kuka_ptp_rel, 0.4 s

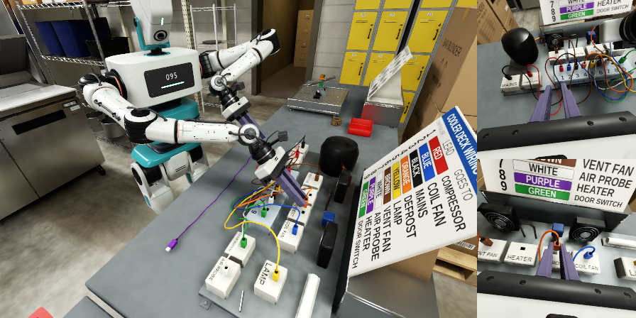R joints 82 2 -94 53 52 -48 51, 734 40 102, 68 20 -70, 28 -96 0, 15. L joints 113 31 -116 134 56 -89 123, 462 160 171, 67 20 -72, 29 -96 0, 23. Torso joints 388. Base. Camera 971 -449 599, -60 58 -55, 71 71 -3

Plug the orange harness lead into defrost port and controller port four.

R: PTP_REL {A1 -0.15, A2 0.00, A3 -0.05, A4 0.11, A5 -0.24, A6 0.03, A7 0.24}
R: GRIP(0.0)
L: PTP_REL {A1 0.11, A2 0.03, A3 0.08, A4 -0.02, A5 0.15, A6 0.01, A7 -0.10}
SET_torso({t1 -0.9})
